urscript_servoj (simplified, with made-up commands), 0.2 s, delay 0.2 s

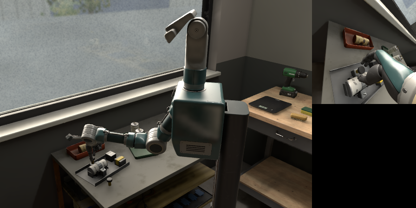R joints 24 15 -9 75 -20 -90 78, 573 -331 904, -1 -1 -100, 25 -97 1, 36, tips 15 22 125, 24 72 126, 7 72 126, -10 41 61, -22 40 55. Torso joints 875. Base. Camera 31 973 1800, 14 -91 -39, -99 -16 1
servoj([0.4173, 0.2599, -0.1590, 1.3027, -0.3450, -1.5639, 1.3560])
rq_move(160)
set_thumb([0.015, 0.022, 0.125])
set_index([0.024, 0.072, 0.126])
set_middle([0.007, 0.072, 0.126])
set_ring([-0.010, 0.041, 0.061])
set_little([-0.022, 0.040, 0.055])
set_torso([0.875])
set_base([0.000, 0.000, 0.0000])

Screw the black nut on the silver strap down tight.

servoj([0.2557, 0.5500, -0.2406, 1.4956, 0.1934, -1.1071, 0.6590])
rq_move(159)
set_thumb([0.015, 0.021, 0.125])
set_middle([0.007, 0.073, 0.126])
set_ring([-0.010, 0.041, 0.064])
set_little([-0.021, 0.039, 0.059])
set_base([0.000, 0.000, -0.0004])
